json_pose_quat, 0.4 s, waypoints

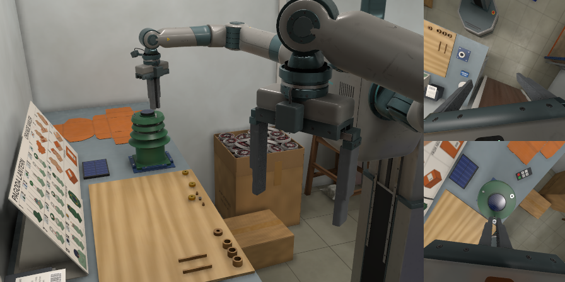R 537 -639 259, 0 0 -100, -85 -53 0, 11. L 478 477 438, 0 0 -100, -54 84 0, 128. Base. Camera 748 1001 770, -24 -90 -38, -96 27 -2
{"right": {"position": [0.537, -0.639, 0.259], "rotation": [0.002, 0.875, -0.484, -0.001], "gripper": 0.011}, "left": {"position": [0.478, 0.477, 0.438], "rotation": [0.002, -0.284, 0.959, -0.001], "gripper": 0.128}, "base": [0.000, 0.000, 0.000]}

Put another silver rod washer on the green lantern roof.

{"right": {"position": [0.537, -0.640, 0.237], "rotation": [-0.002, 0.875, -0.484, -0.002], "gripper": 0.008}}
